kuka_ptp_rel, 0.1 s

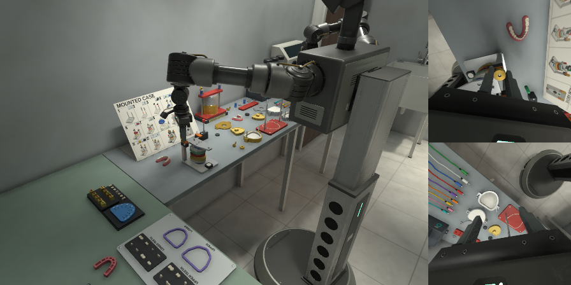R joints 123 53 -123 123 -74 13 98, 435 -368 251, 0 0 -100, -85 53 0, 81. L joints 105 54 -125 97 -67 6 21, 502 446 142, 0 0 -100, 94 -34 0, 24. Torso joints 834. Base. Camera -458 1040 755, 67 -55 -50, -63 -78 0

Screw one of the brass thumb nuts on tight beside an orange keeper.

L: PTP_REL {A1 0.41, A2 -0.23, A3 -0.79, A4 0.04, A5 0.46, A6 0.22, A7 -11.66}
L: GRIP(0.2)
